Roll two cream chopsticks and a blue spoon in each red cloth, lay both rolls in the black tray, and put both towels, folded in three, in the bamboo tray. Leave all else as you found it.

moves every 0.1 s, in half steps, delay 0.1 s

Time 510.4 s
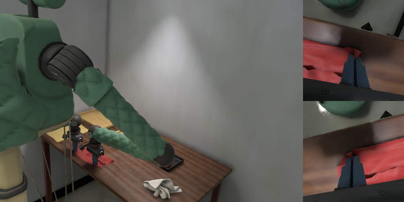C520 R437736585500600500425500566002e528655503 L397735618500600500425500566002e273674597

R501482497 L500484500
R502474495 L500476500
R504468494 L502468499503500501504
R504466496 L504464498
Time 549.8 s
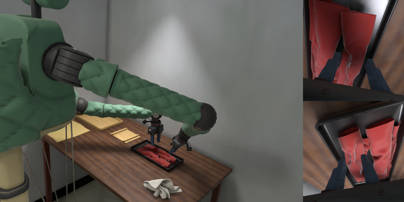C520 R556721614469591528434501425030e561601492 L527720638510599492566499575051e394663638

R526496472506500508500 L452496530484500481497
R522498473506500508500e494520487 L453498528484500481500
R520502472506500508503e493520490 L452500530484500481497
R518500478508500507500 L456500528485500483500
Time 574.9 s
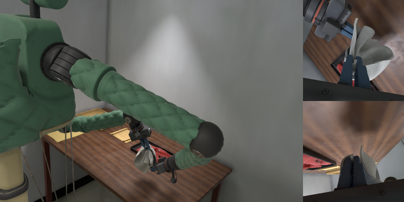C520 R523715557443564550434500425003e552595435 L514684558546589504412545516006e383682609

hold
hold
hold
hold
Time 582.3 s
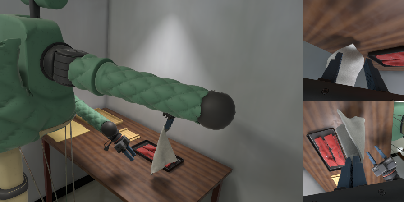C520 R537650558482597516434500425003e553566426 L495707568570571487513505599044e365656660

hold
hold
hold
hold
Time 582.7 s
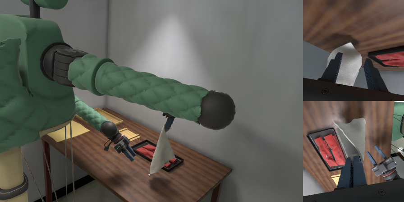C520 R537650558482597516434500425003e553566426 L495707568570571487513505599044e365656660

hold
hold
hold
hold
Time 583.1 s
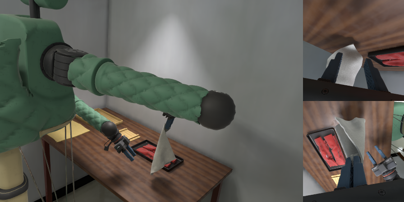C520 R537650558482597516434500425003e553566426 L495707568570571487513505599044e365656660

hold
hold
hold
hold
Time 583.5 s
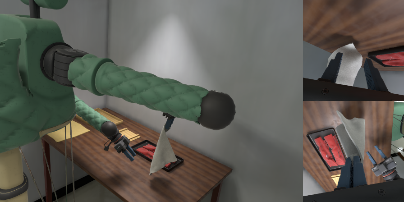C520 R537650558482597516434500425003e553566426 L495707568570571487513505599044e365656660

hold
hold
hold
hold
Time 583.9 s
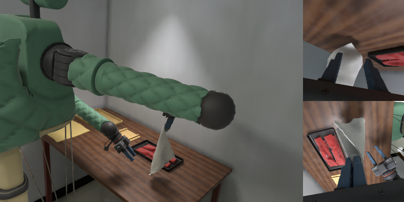C520 R537650558482597516434500425003e553566426 L495707568570571487513505599044e365656660

hold
hold
hold
hold
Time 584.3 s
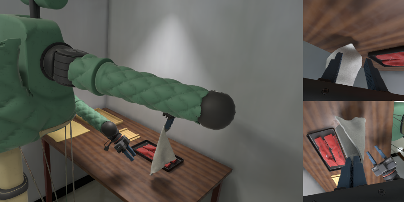C520 R537650558482597516434500425003e553566426 L495707568570571487513505599044e365656660

hold
hold
hold
hold
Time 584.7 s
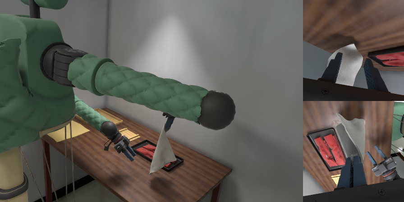C520 R537650558482597516434500425003e553566426 L495707568570571487513505599044e365656660

hold
hold
hold
hold
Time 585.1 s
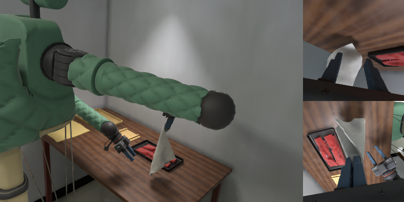C520 R537650558482597516434500425003e553566426 L495707568570571487513505599044e365656660

hold
hold
hold
hold
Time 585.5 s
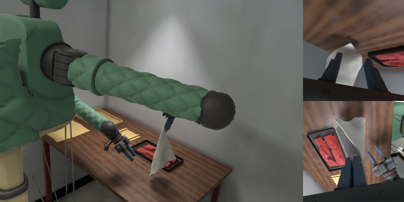C520 R537650558482597516434500425003e553566426 L495707568570571487513505599044e365656660

hold
hold
hold
hold
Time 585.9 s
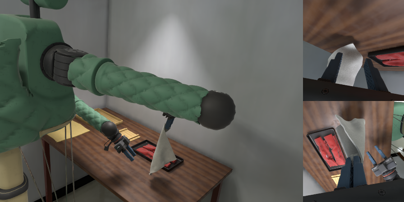C520 R537650558482597516434500425003e553566426 L495707568570571487513505599044e365656660

hold
hold
hold
hold
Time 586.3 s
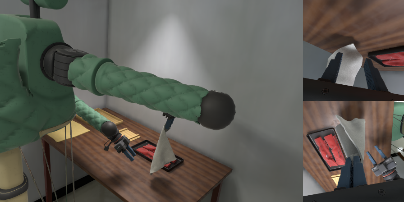C520 R537650558482597516434500425003e553566426 L495707568570571487513505599044e365656660

hold
hold
hold
hold
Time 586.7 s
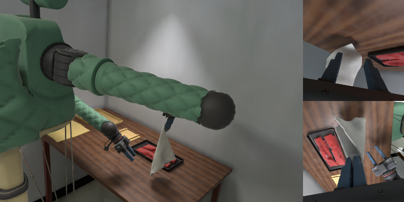C520 R537650558482597516434500425003e553566426 L495707568570571487513505599044e365656660

hold
hold
hold
hold
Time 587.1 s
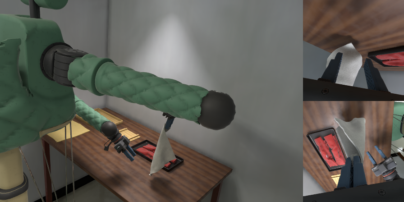C520 R537650558482597516434500425003e553566426 L495707568570571487513505599044e365656660

hold
hold
hold
hold
hold
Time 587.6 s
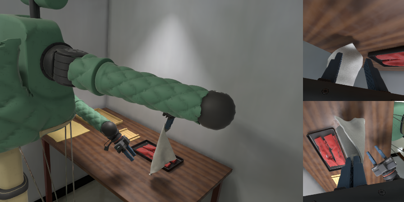C520 R537650558482597516434500425003e553566426 L495707568570571487513505599044e365656660

hold
hold
hold
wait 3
R491496504500506500500 L494498501500496500500
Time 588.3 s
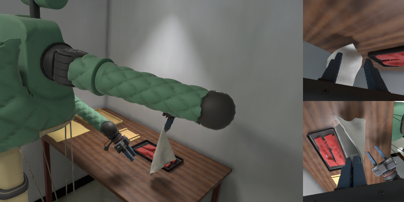C520 R537650558482597516434500425003e553566426 L495707568570571487513505599044e365656660

R485494510497516499500 L491498500499490503500
R480492514496524500500 L487498500499486503500
R478490518496528500500 L485498501499482503500
R477490520496528500500 L483498502498480505500
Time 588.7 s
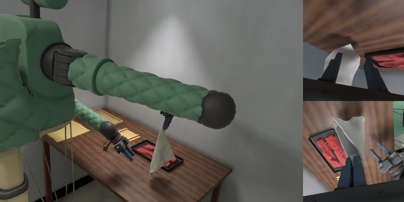C520 R534649560484597516424498435003e554566428 L494707568569572492505506600044e363659658

R477490520494530501500 L484496504498480505500e499516480
R475490521494530501500 L484498504499482503500e498514483
R475492521496530500500 L483500502499482503500e497518479
R475492521496530500500 L481500503500480504500e496520478
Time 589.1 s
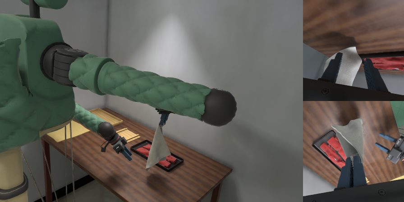C520 R529648565487598515412495453003e557567434 L491707569567574501490507599044e361663653

R473492522495530503500 L482498504500480504500e497518477
R473494522495530503500 L482498504499480503500e497516479
R474494524496530500500 L481498503501482502500
R472494525497532499500 L481498503502484499500
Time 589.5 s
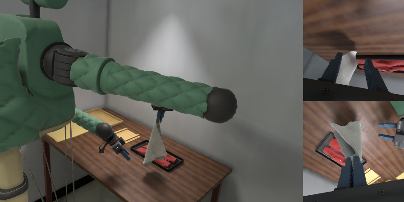C520 R524647570489598514403493475003e560567441 L487707570564576511475507597044e358667649

R471496523497532499500 L481498503503484496500
R471496523497530499500e512500543 L479498503504484498500
R470496526497530499500 L478498504504484498500
R471494528497530499500 L479498506504484498500
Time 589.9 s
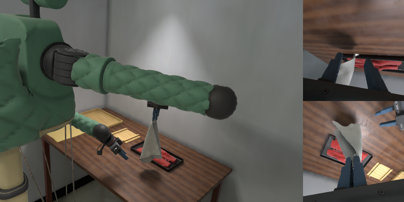C520 R519646575493599514400493499003e562568450 L483707571563575520464506593044e355671644

R469496527498530501500 L479500506504484498500
R470496526498530501500 L479498503503486496500
R470496526497532499500 L477500503503486496500
R469496527497532499500 L478498504505484497500e496510487
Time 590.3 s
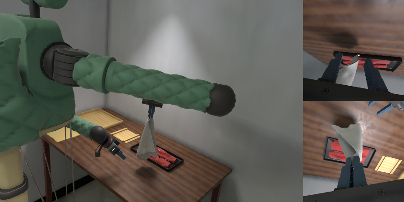C520 R513646581496599514403493522003e564569460 L479707572562574528453505588044e351674640

R469496528497530499500 L479498506505484497500
R469496528497530499500e508502556 L479498506504484498500
R470496526498530501500 L479498506504484498500
R469496527498532501500 L479498506504486496500
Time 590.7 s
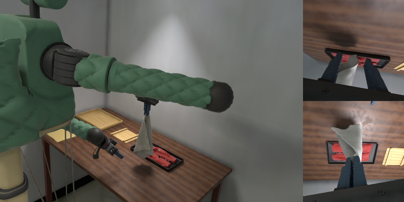C520 R507646588500599512410494544003e566570471 L475708574559572538443503582044e349677636

R468496525498532501500 L479498506504488496497
R468496525497530499500 L479500508505488497500
R469498527500530500500 L481500507507490496500
R469498527500530500500 L481500507506492495500e494498496
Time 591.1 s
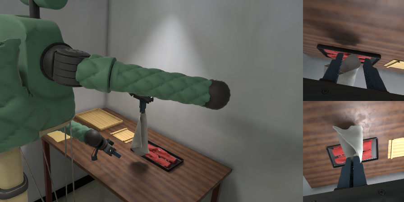C520 R501646594502599510423495564003e567572482 L471708575556569546436502577041e346679633

R469498524500530500500 L479498508506492495500e493498499
R469496527500532500500 L479498508506490495500e494500496
R469498527500532500500 L481498507506490495500e493504495
R469496527500530500500 L481498507508492494500
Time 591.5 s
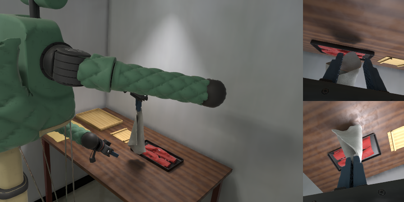C520 R495646600504599510441495581003e567575493 L467708577556564553431501572041e343679632

R469496524500530500500 L481498507506492495500
R471496523499528498500 L481498507506492495500
R474498520499526498500 L484498508506492495500
R478498515500520500500e493504535 L487500506505494497500
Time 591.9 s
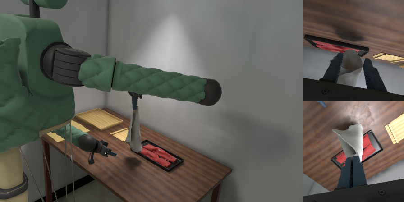C520 R489646605506599508459495591003e565577504 L464708579555559559427500568041e340680630

R483498511500514500500 L490498503504496498500
R489496505
R496498500500502500500
R497498499
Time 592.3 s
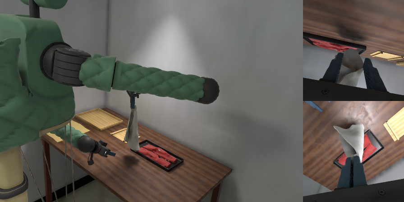C520 R487646607507600507467495594003e564578509 L462708579554557562425500566041e339681629

hold
hold
L496498502
hold
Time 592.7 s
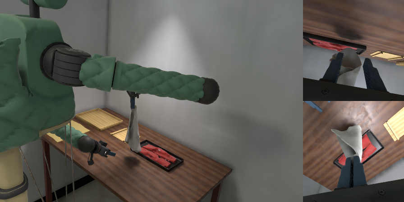C520 R487646607507600507468495594003e564578509 L462708579554557562425500566041e339681629

hold
hold
hold
hold
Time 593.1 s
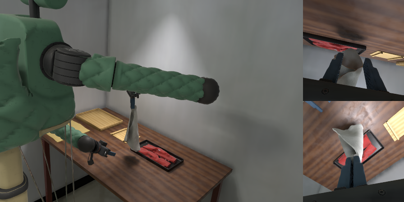C520 R487646607507600507468495594003e564578509 L462708580554557562425500566041e339681629

hold
hold
hold
hold
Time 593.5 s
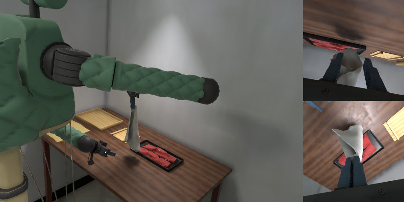C520 R487646607507600507468495594003e564578509 L462708580554557562425500566041e339681629

hold
hold
hold
hold
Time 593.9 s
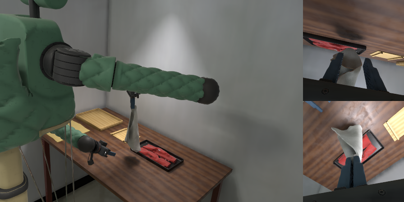C520 R487646607507600507468495594003e564578509 L462708580554557562425500566041e339681629

hold
hold
hold
hold
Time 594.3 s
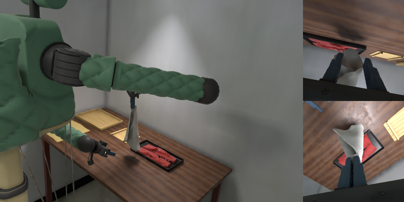C520 R487646607507600507468495594003e564578509 L462708580554557562425500566041e339681629

hold
hold
hold
hold
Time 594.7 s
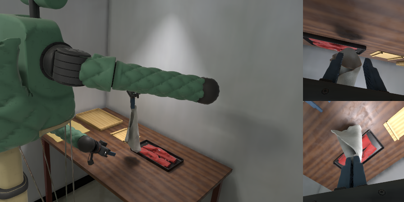C520 R487646607507600507468495594003e564578509 L462708580554557562425500566041e339681629

hold
hold
hold
hold
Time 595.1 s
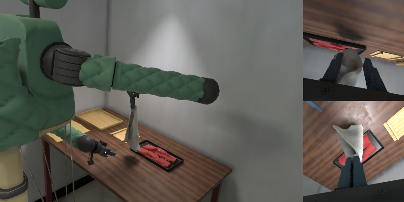C520 R487646607507600507468495594003e564578509 L462708580554557562425500566041e339681629

hold
hold
hold
hold
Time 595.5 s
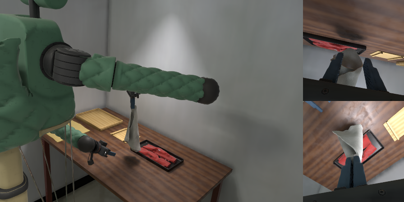C520 R487646607507600507468495594003e564578509 L462708580554557562425500566041e339681629

hold
hold
hold
hold
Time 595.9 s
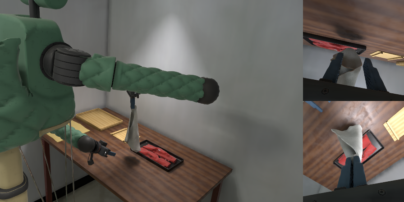C520 R487646607507600507468495594003e564578509 L462708580554557562425500566041e339681629

hold
hold
hold
hold
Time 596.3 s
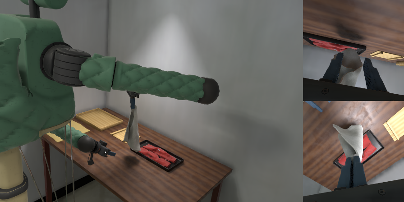C520 R487646607507600507468495594003e564578509 L462708580554557562425500566041e339681629

hold
hold
hold
hold
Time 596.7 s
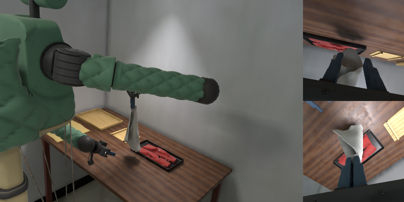C520 R487646607507600507468495594003e564578509 L462708580554557562425500566041e339681629

hold
hold
hold
hold
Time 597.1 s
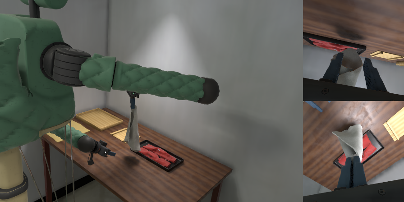C520 R487646607507600507468495594003e564578509 L462708580554557562425500566041e339681629

hold
hold
hold
hold
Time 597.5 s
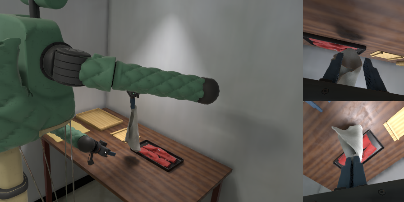C520 R487646607507600507468495594003e564578509 L462708580554557562425500566041e339681629

hold
hold
L504488498
L511476499501500497506
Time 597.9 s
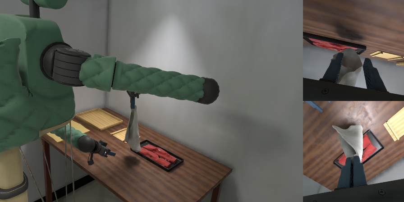C520 R487646607507600507468495594003e564578509 L462708580554557562425500566041e339681629

L515466499503500496500e528496506
L520458499504500496510e535496507
L522456500504500496500e533498504
L520458499504500498504e530498503
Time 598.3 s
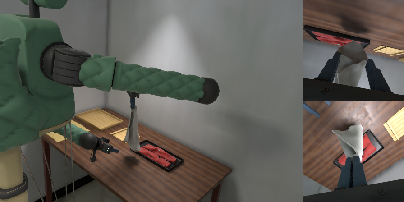C520 R487646607507600507468495594003e564578509 L467701579556554563425500566051e344680630

L516460501e529496504
R496496500 L514464502e526496503
L512472501e520496504
L507478501e515498504
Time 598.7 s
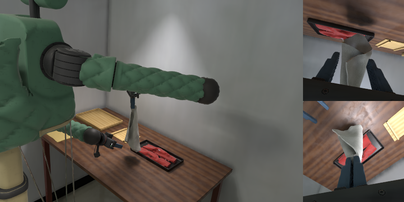C520 R487646607507600507468495594003e564578509 L471693579556554563425500566055e349680630

L503488501
hold
hold
hold
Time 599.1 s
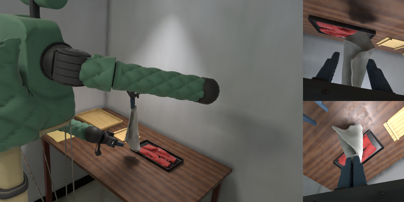C520 R487646607507600507468495594003e564578509 L472691580556554564425500566055e351680630

hold
hold
hold
hold
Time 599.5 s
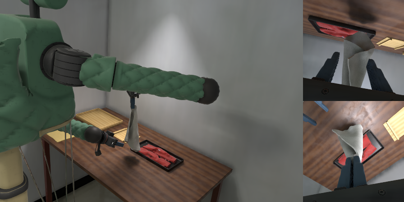C520 R487646607507600507468495594003e564578509 L472691580556554564425500566055e351680630

hold
L496498500
L500498500501498497500
L508494503503492496500
L518492509504488498495
